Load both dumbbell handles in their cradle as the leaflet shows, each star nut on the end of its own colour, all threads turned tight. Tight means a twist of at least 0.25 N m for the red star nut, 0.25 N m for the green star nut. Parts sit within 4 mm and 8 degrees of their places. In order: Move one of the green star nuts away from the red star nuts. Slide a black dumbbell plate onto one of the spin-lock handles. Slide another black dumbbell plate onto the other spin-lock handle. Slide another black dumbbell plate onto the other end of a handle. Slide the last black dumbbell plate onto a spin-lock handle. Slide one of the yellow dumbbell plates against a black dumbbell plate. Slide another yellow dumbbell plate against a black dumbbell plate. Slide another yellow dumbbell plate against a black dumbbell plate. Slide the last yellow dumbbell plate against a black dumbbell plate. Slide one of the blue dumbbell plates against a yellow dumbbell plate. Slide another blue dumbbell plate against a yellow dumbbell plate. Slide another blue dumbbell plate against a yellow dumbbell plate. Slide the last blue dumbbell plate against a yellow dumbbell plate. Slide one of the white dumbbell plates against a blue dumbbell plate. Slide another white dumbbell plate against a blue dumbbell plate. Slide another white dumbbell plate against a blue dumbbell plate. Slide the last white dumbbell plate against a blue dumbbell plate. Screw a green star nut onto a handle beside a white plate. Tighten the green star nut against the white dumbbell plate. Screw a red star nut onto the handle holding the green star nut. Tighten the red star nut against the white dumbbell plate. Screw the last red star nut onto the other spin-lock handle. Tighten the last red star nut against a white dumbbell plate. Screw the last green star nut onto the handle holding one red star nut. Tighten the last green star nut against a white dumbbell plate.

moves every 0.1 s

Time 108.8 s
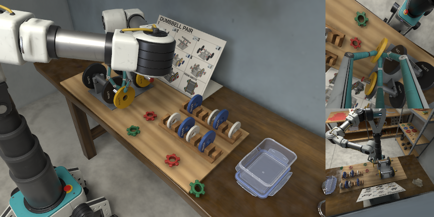C541 R454665470500600500427500568003t500485698i501504698m496504697e490577391

R484497515
R482497517
R482499517500500500500t500520493i478485487m521487490
R487498511t500507498i493495497m507495497
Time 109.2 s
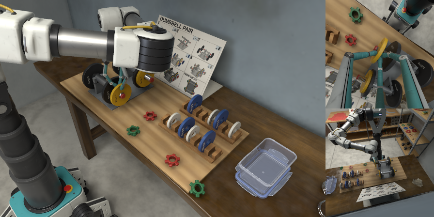C541 R449665475500600500427500568004t500485698i501504698m496504697e489579398

R492496505t500499500i501500500m499500500
R496489501t500499500i501500500e501493500
R498482500t500502500i500499500
R498476501500501500500t500502500i500500499
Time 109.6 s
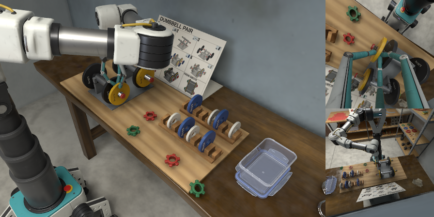C541 R448663476500600500427500568008t500481699i503505699m494504697e489577400

R496475503500503500500t500498499i502502499m497502500
R493480506t500490499i513506500m489506501
R491488508500502500500t500484501i520510501m483510502
R489496509t500482501i523511501m481511502
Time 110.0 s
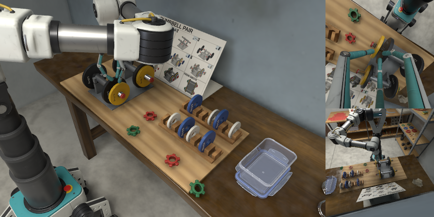C541 R447657478500600500429500570032t500472699i515511699m483510698e489575401

R489503510t500483500i519510500m482510501
R491513507t500489500i513506500m487507500
R494523505t500496500
R496530502t500502500
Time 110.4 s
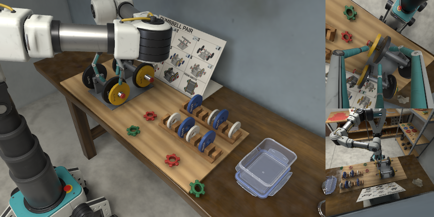C541 R444660480500600500429500570071t500455699i535520700m465521699e489577405

R497531502t500503500
R493524506
R489515511
R485507514t500502500
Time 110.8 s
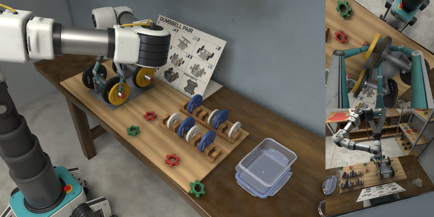C541 R443668482500600500429500570073t500454700i536521700m464521699e487581407

R484502515t500505500e496501517
R491500507t500505500
R500499499t500505500
R504499495
